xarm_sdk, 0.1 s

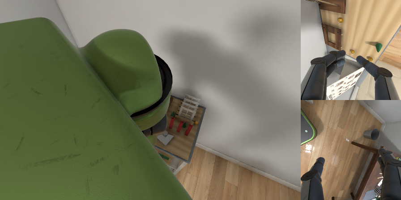R 339 -317 111, 40 -15 -90, 85 -31 43, 126, tips 0 -75 146, 12 74 147, -12 74 147. L 96 616 217, 12 48 -87, -63 -64 -44, 26, tips 0 22 145, 12 -21 147, -12 -21 146. Base. Head 68 55. Camera 59 68 998, 22 54 -81, 93 -38 0
right.set_servo_cartesian([339.1, -316.8, 110.5, 154.8, -0.1, 69.9])
right.set_gripper_position(850)
right.move_thumb(0.0, -74.9, 145.6)
right.move_index(11.5, 73.7, 146.7)
right.move_middle(-11.5, 73.7, 146.7)
left.set_servo_cartesian([96.3, 616.2, 217.3, -153.1, 13.0, -38.0])
left.set_gripper_position(175)
left.move_thumb(0.0, 22.0, 144.9)
left.move_index(11.5, -21.0, 146.6)
left.move_middle(-11.5, -21.2, 146.2)
base.move(0.0, 0.0, 0.0)
head.move(67.7, 54.6)

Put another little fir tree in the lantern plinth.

right.set_servo_cartesian([339.3, -316.4, 110.6, 154.8, -0.1, 69.9])
right.move_index(11.5, 73.6, 146.8)
right.move_middle(-11.5, 73.6, 146.8)
left.set_servo_cartesian([45.6, 599.0, 175.5, -168.0, 9.7, -58.2])
left.set_gripper_position(178)
left.move_thumb(0.0, 22.5, 144.9)
left.move_index(11.5, -20.8, 146.5)
left.move_middle(-11.5, -21.3, 146.1)
